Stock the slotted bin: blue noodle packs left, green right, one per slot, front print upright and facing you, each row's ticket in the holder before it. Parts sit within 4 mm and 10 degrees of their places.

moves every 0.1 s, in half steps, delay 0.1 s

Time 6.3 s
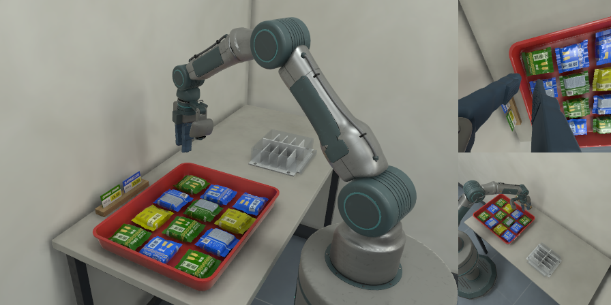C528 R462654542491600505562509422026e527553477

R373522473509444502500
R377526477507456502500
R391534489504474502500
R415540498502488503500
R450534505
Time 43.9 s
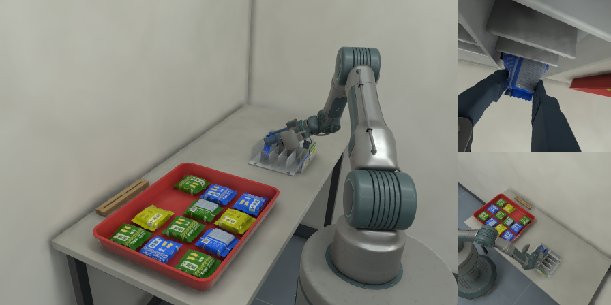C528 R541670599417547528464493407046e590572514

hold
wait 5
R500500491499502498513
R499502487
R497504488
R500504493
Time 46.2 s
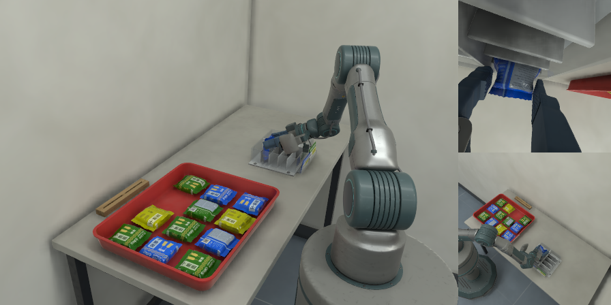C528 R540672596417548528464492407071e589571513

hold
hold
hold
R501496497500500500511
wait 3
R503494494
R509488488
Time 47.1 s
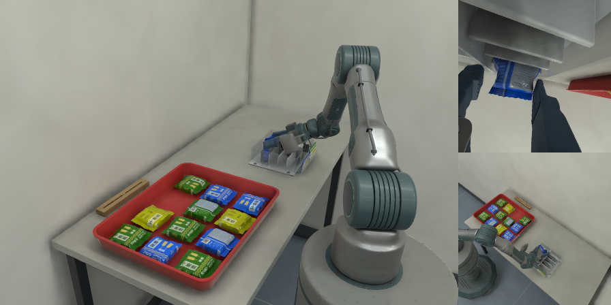C528 R540672596417548528464492407082e589570513

R519478482
R535468480
R542462480502494496500
R538464485510480485500
R526472490518462474500
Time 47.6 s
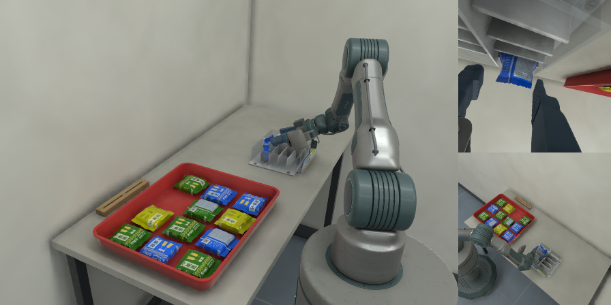C528 R548665592418551525468496405082e593564509

R517482495524448464500
R516490498527442459500
R512492501528440454500
R512492503526440453500
R511492507525440453500
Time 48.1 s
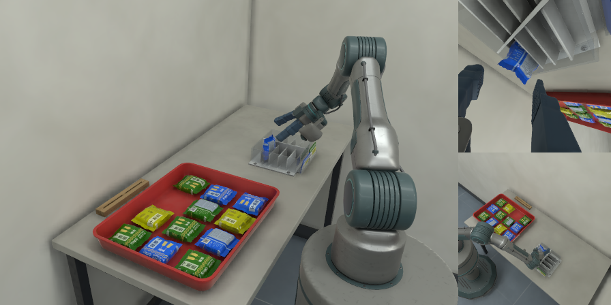C528 R552662592435576502521521404082e589564509

R509490510524442451500
R508490511522444451500
R505488513519446450500
R504488514518446450500
R500484517515450450500
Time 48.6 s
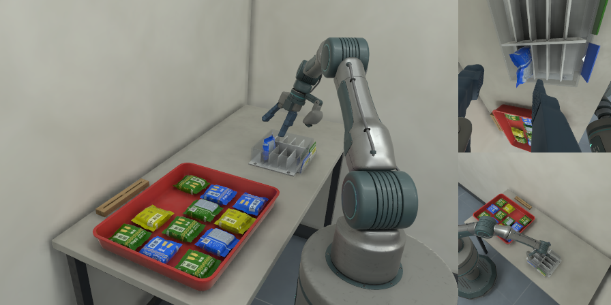C528 R554660596475597494572515433082e576565510

R491482521514456456500
R484486522512466466500
R487498513508480483500
R493506504
hold
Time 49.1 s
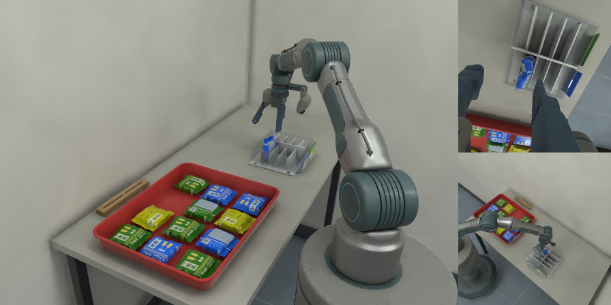C528 R551659600500600499589500454082e567568510

R498500496
hold
hold
R500510496503502501466
R499526494504502500500
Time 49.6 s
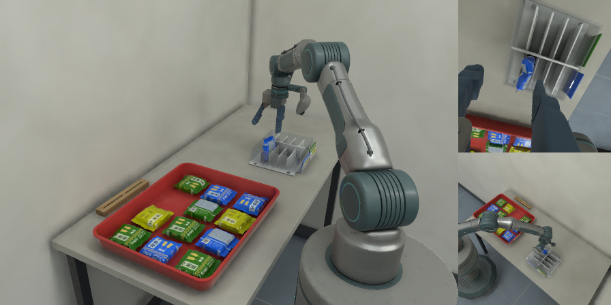C528 R551660600500600500588500453082e567568510

R499540494504500500500
R499546494
R502548495500500500500
R502544495497502499500
R501530497
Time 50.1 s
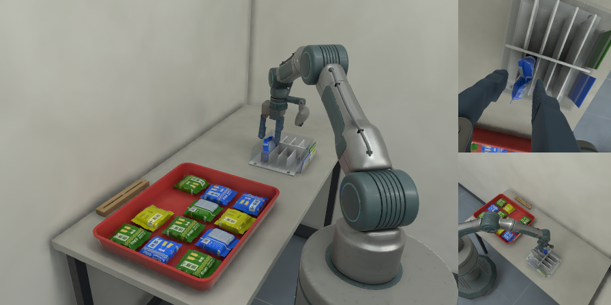C528 R551672600500600501588500453048e567572512

R501516497498500501500
hold
hold
hold
hold
R496496500500500500462
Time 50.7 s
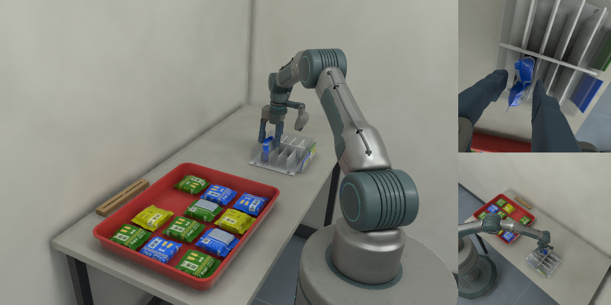C528 R551675600500600500588500453048e567573513

R490496503
R487498505
R488498504
R493498499
hold
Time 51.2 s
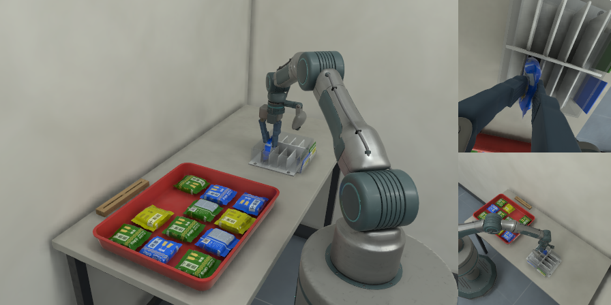C528 R548675601500600499588500453012e565576514

R501492497
R501488497502500499500
R501476497
R499460498504500500500
R497428499508506502500
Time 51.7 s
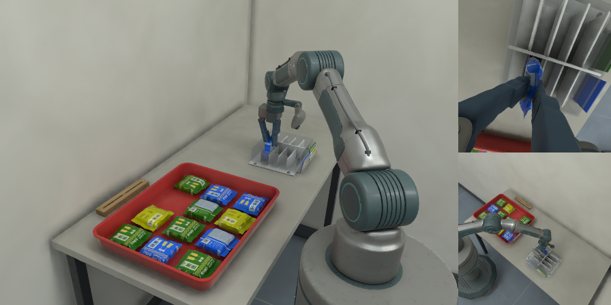C528 R548672601500600500588500453011e565573513

R493406499511520503500
R489424497506552506500
R489462493500584507500
R488488494496600508500
R487490496496602507500
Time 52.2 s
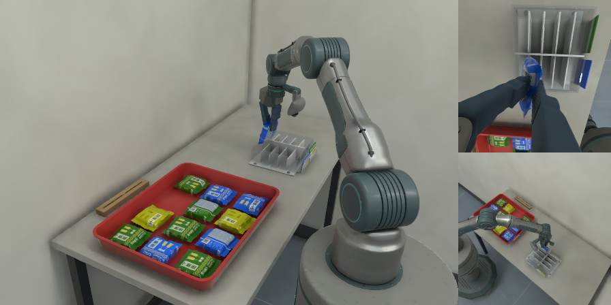C528 R546657601498600505560506420011e565565508

R486488496495602509500
R485490499495604509500
R484490501496604509500
R484492502496602508500
R485492505496602509500
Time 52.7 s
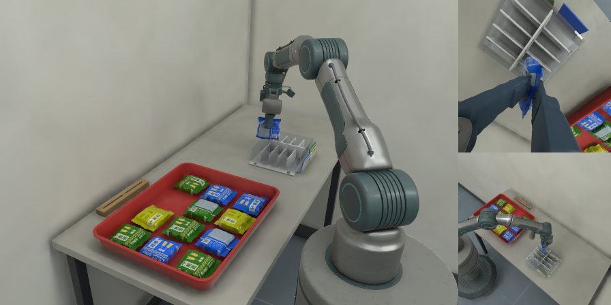C528 R542655601494600505472503404011e565565508

R486494508493602509500
R488496510492604510500
R487496509493604510500
R489496512493602510500
R490496511494602508500
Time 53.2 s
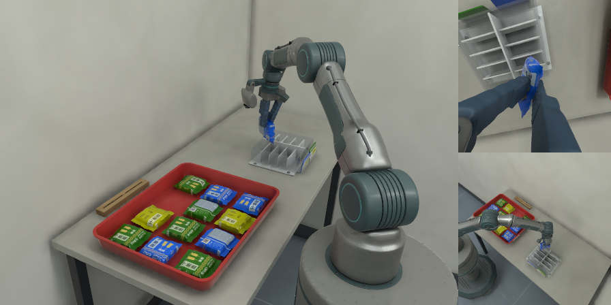C528 R538655604491599505407493465011e564569510

R494500513492600508500
R493498511491592509500
R495498509493570509500
R495498505497546505500
R496498501499522503500
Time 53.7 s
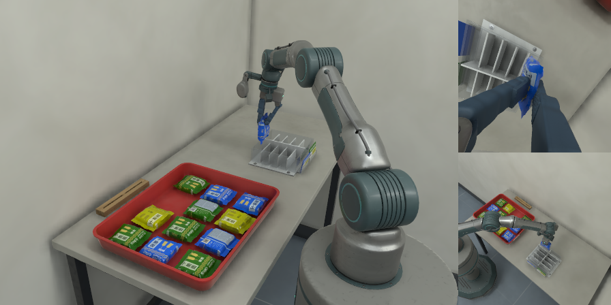C528 R536655608488599506411486543011e564573512

R497498499500508500500
hold
hold
hold
hold
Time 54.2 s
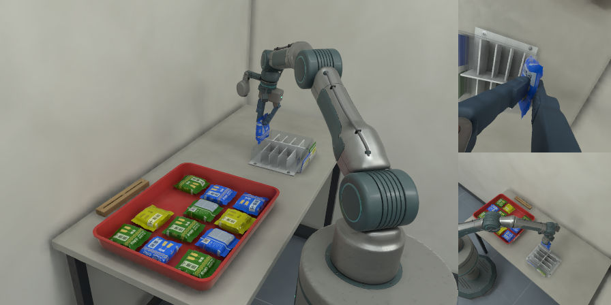C528 R536655608488599507412486546011e563573512

hold
R502494495
hold
R503496496
hold
hold
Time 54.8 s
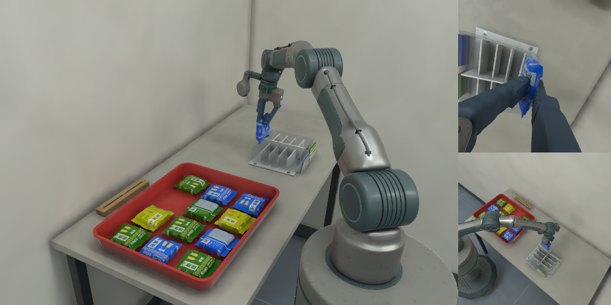C528 R536655608488599507412486546011e564573512

hold
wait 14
R497512499505502504500
R496532502511502508500
R496550502
R497558499505500504500
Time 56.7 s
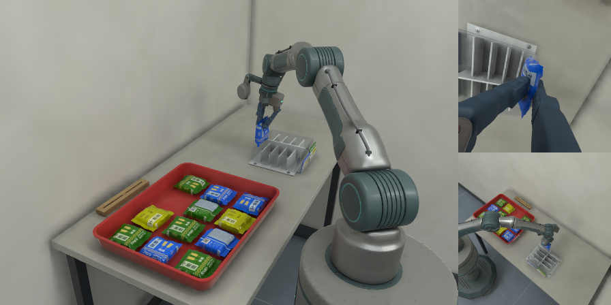C528 R535661609484598511413481546011e564572512

R499562498
R503554496
R502536495
R500518496
R501504497
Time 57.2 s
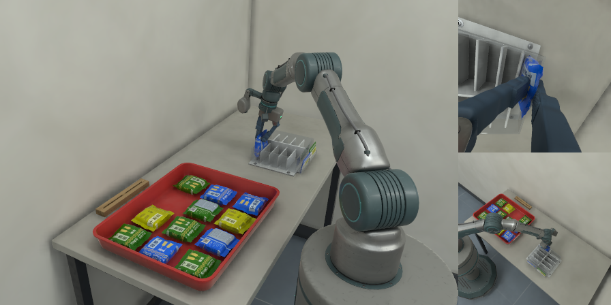C528 R535674609483598512413480546011e564576514

hold
hold
hold
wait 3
R497498499502500499514
R494498501
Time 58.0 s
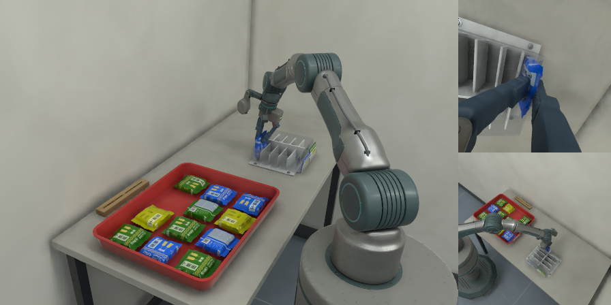C528 R535674609484598512413480546011e564577514

R493498499
hold
hold
hold
hold
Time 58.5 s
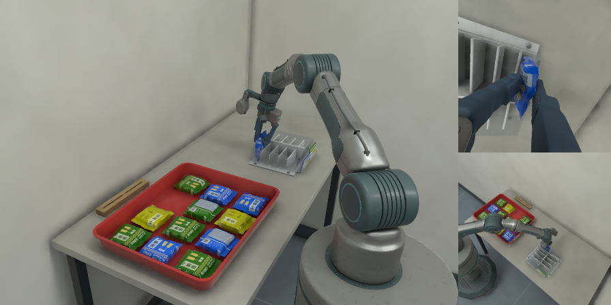C528 R534674610484598512413480546025e563577514

hold
hold
R501496497501500502540
R501496497501500502540
R501496497500500500540
R501498497500500500540
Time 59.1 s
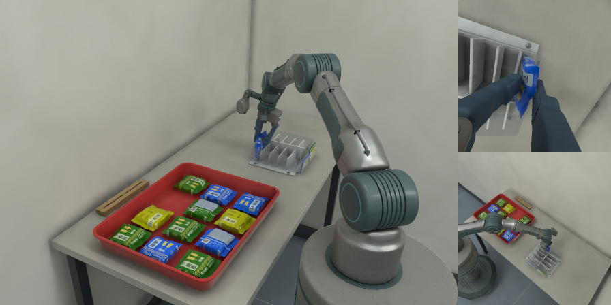C528 R534674610483598512413479546039e564577514

R501498497500500500540
R501496497500500500527
hold
hold
hold
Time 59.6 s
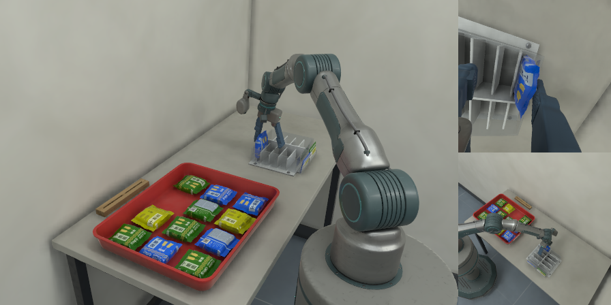C528 R534674610483598512413480546090e563577514

hold
R501490497
R501478497
R501460497
R503442496
R503430496
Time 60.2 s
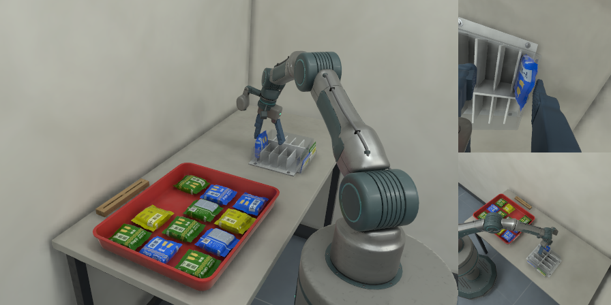C528 R534667610483598512413480546090e564574513

R501428497
R501418497
R501400497
R501398497
R501424497
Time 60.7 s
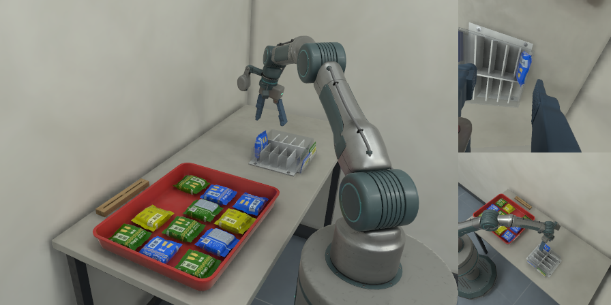C528 R535645610483598513413479546090e565567509

R501458497
R501482497
hold
R500498496
hold
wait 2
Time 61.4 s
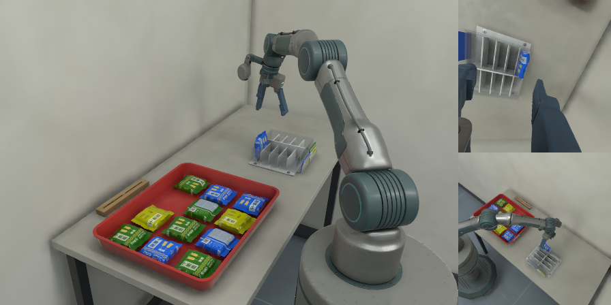C528 R534640610483598512413480546090e565567509

R501506497e498518505
R501522497e498534505
R500540496e498548505
R500550496e498552505
R501546497e498550505
R503538496e500548504
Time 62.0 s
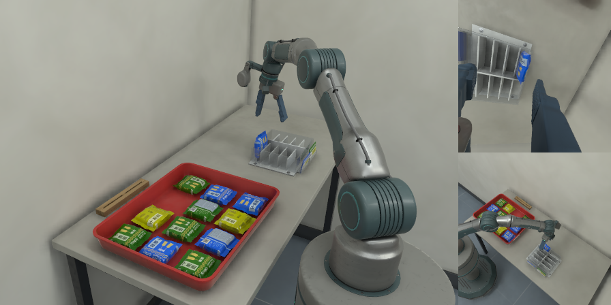C528 R534650610483598512413480546090e565576509

R503534496e499548503
R500536496e497550504
R501534497e498550505
R501524497e499546503
Re499530503
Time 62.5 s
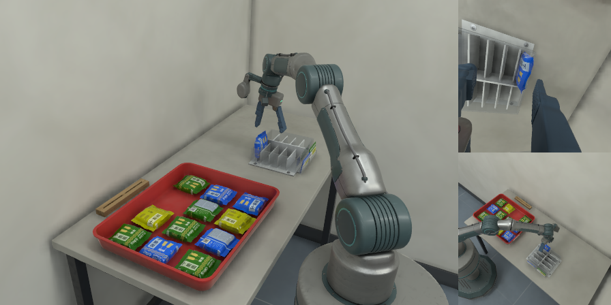C528 R535660610483598512413480546090e565586509

hold
hold
hold
hold
R493500488
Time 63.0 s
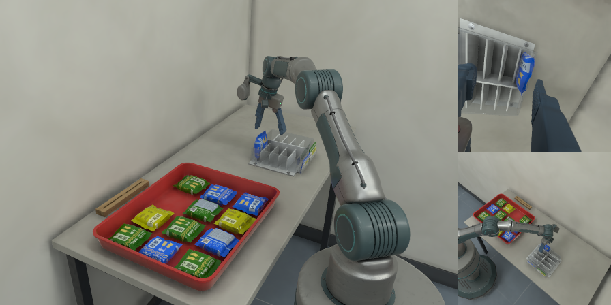C528 R535660610483598512413480546090e565587509

R482500475500504500500
R459504449496520502500
R439508422494542506500
R426510405490568511500
R425510401489586516500
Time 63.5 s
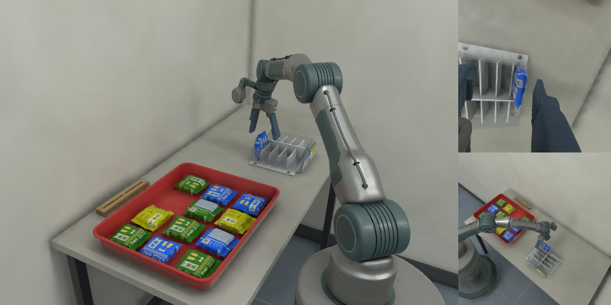C528 R525662598483598513425479563090e560575499

R429512402490594521500
R431512398493596527500
R433512393493596532500
R433514388491594537500
R433518387488590537500
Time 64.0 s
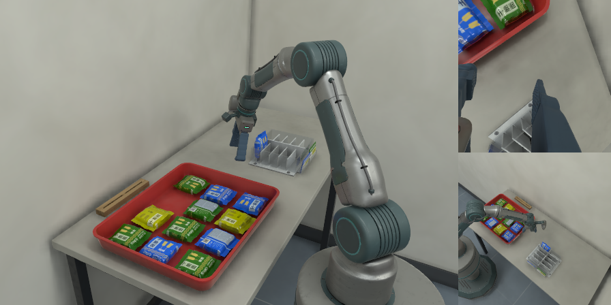C528 R506666572475594523503477597090e556558480

R432522388488580537500
R432530403492556527500
R439536423495530515500
R458532459497512506500
R482522485
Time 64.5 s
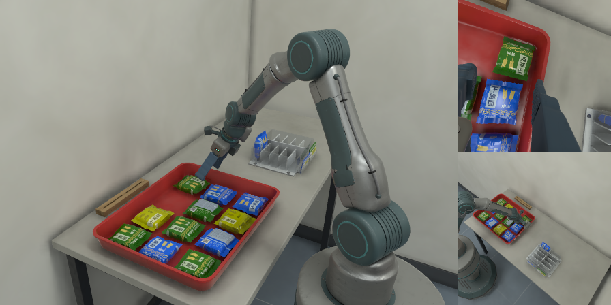C528 R489674549467589532555491583090e550554469

R499510498
hold
hold
hold
hold
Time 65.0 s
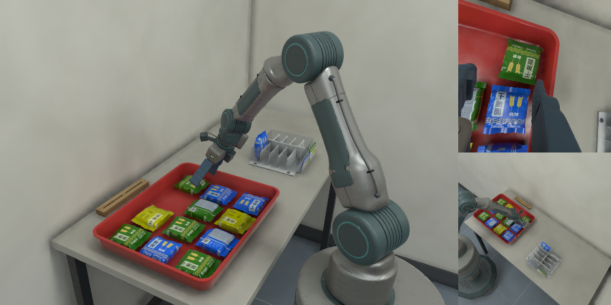C528 R488676549467589532556491583090e550555470

hold
R500498500
hold
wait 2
R496516509501498502500
R489534521501496502500
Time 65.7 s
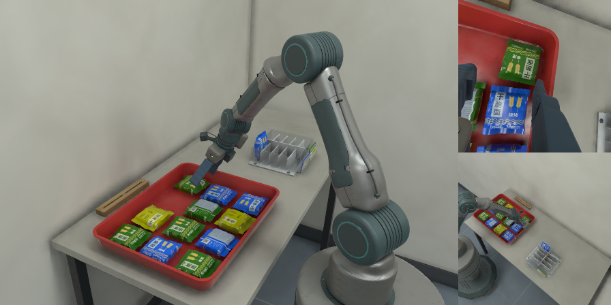C528 R487677549466589532555491583090e549556472

R483554526
R479556524
R484542516
R491522508
hold
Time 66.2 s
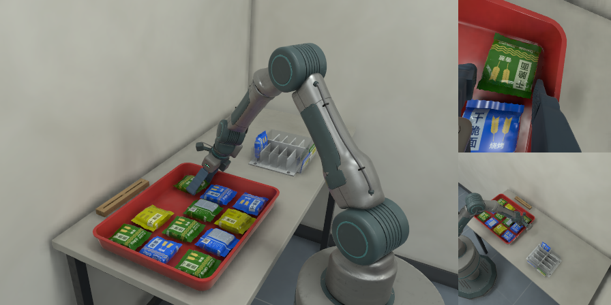C528 R483689555466589531554492584090e544564480

R501502497
hold
hold
R497496490500498500460
R492494482500498500460
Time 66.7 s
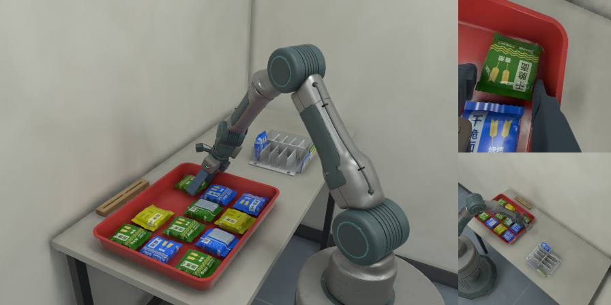C528 R483690554465589531554492584089e543564480

R493494483500500500460
R498496492501500502465
hold
R502498499500500500497
R499494498
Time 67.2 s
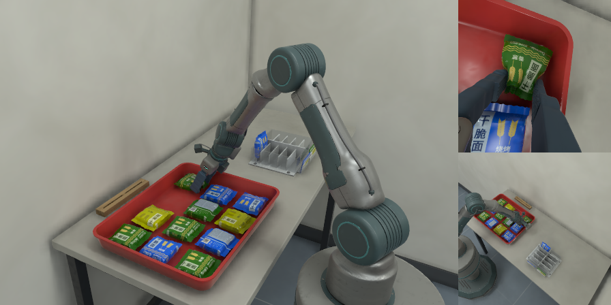C528 R482689553465588531554492584046e543564479

R499490498
R502480499503500501500
R503464498504500502500
R505430501509496504500
R510400510515490505500
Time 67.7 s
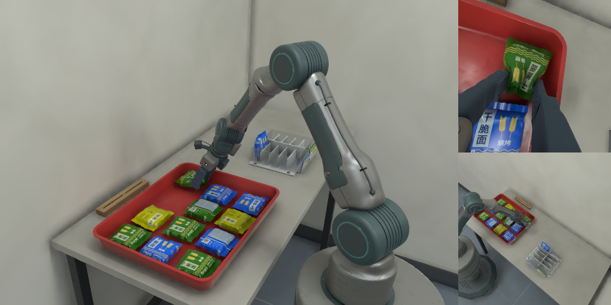C528 R482682553464587533553490584046e546560476

R529390532521476497500
R546402551526460489500
R554428562527446482500
R555450561527438480500
R553464559527434478500
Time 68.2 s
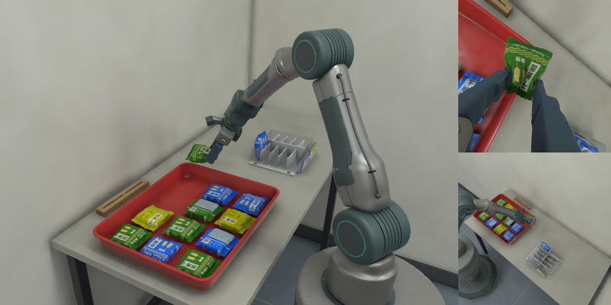C528 R493660566458583537517467593046e557554472

R552468556528432478500
R551470553531430480500
R552472550534430483500
R553472548535430485500
R555470544537430486500
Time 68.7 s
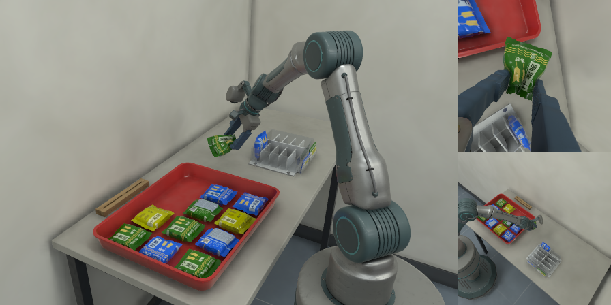C528 R507653580451581532456446571046e564556479

R557472541539430488500
R558474539541430489500
R561474540545430490500
R562474539547430491500
R566476539551432493500
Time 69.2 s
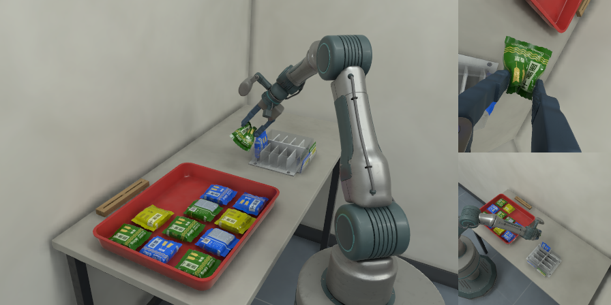C528 R522647591441576528423437508046e573560487

R569478536552434495500
R571480538556436495500
R572482540560438496500
R576484543565440495500
R581486547569442496500
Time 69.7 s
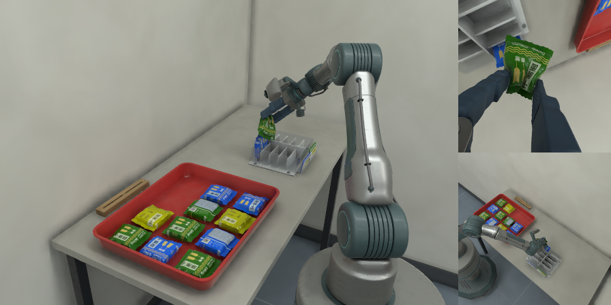C528 R543642603427563527440460431046e585567495

R589490559571450496500
R589498569566460495500
R562522566545476496500
R528542550522488498500
R501542528
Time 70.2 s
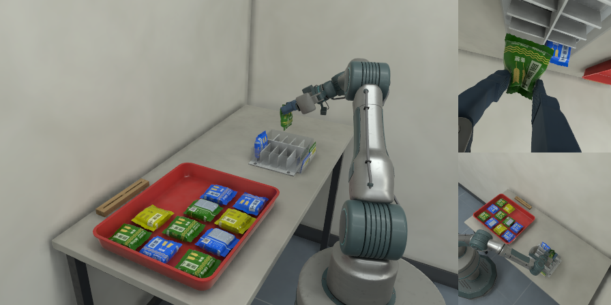C528 R558646618422554530460494408046e595583508

R494522510502500499500
R496506497
hold
R501498497
hold
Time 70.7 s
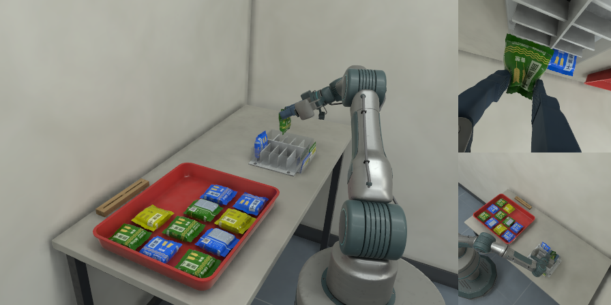C528 R558650619422554531460495408046e595586510

hold
hold
hold
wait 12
R484500504505498504500
R465504515508496507500
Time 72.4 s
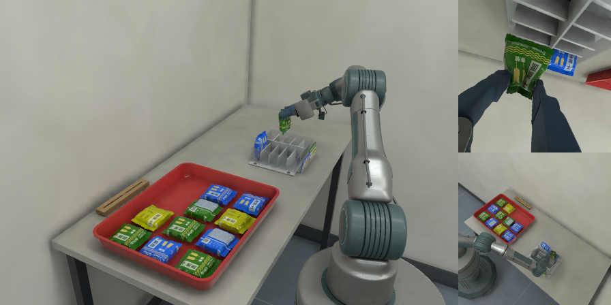C528 R557650620421553531461495408046e595586510

R449514523514496509500
R446520525515498512500
R459540517509500511500
R476556510501500506500
R492562501496500502500
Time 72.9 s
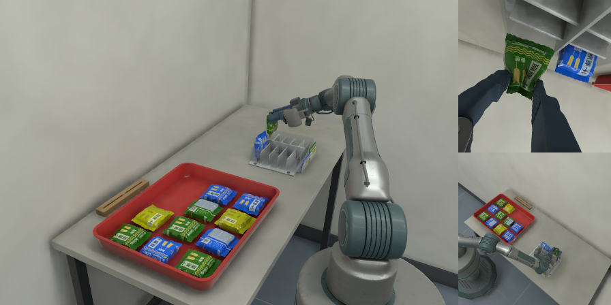C528 R545659625417545533463499407046e591596516

R498558496494500502500
R500540496
R500522496498500501500
R500506496
hold
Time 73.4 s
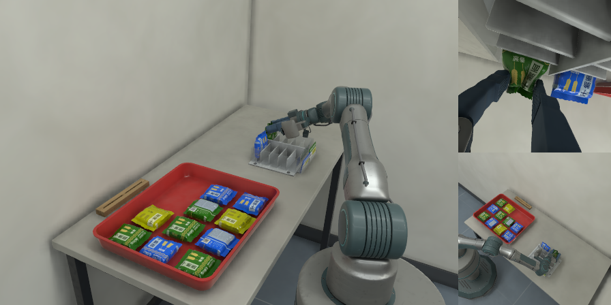C528 R545669625416545531463496407046e591602518

hold
hold
hold
hold
hold
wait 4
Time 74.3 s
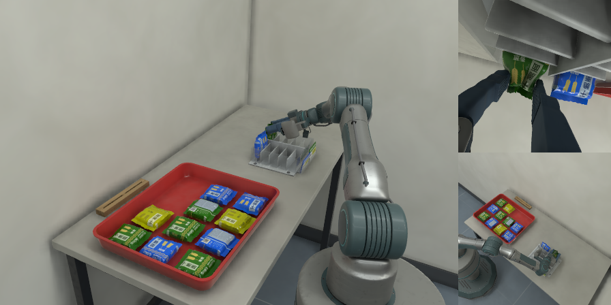C528 R545669625416545531463496407046e591602518

hold
R498498492497500499513
R495502487497502499500
R496504488
R499506494
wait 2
